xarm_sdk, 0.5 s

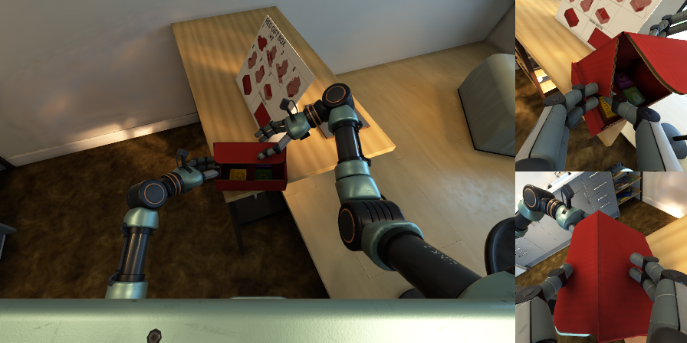R 557 -12 996, -18 83 -53, 95 0 -31, 83, tips 0 -51 145, 12 49 147, -12 50 147. L 535 134 930, 71 -52 -48, -46 -85 24, 7, tips 0 12 145, 12 -12 147, -12 -11 147. Base. Head 0 57. Camera 124 1 1531, 54 0 -84, 0 -100 0
right.set_servo_cartesian([557.0, -11.6, 996.2, -149.2, -52.2, 65.0])
right.set_gripper_position(559)
right.move_thumb(0.0, -50.7, 145.2)
right.move_index(11.5, 49.1, 146.9)
right.move_middle(-11.5, 49.6, 146.7)
left.set_servo_cartesian([535.3, 134.5, 930.1, 153.2, -57.5, -5.3])
left.set_gripper_position(45)
left.move_thumb(0.0, 12.1, 145.3)
left.move_index(11.5, -12.2, 147.2)
left.move_middle(-11.5, -11.3, 146.7)
base.move(0.0, 0.0, 0.0)
head.move(0.0, 57.2)

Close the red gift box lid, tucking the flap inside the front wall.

right.set_servo_cartesian([556.8, -11.9, 994.4, -149.1, -52.1, 64.9])
right.set_gripper_position(556)
right.move_thumb(0.0, -50.5, 145.2)
right.move_index(11.5, 49.2, 147.1)
right.move_middle(-11.5, 49.3, 146.8)
left.set_servo_cartesian([500.2, 165.1, 934.7, 153.2, -57.6, -5.3])
left.set_gripper_position(475)
left.move_thumb(0.0, 45.7, 145.5)
left.move_index(11.5, -45.0, 146.9)
left.move_middle(-11.5, -44.4, 146.8)
base.move(0.1, -0.1, 0.0)
head.move(-0.1, 57.2)
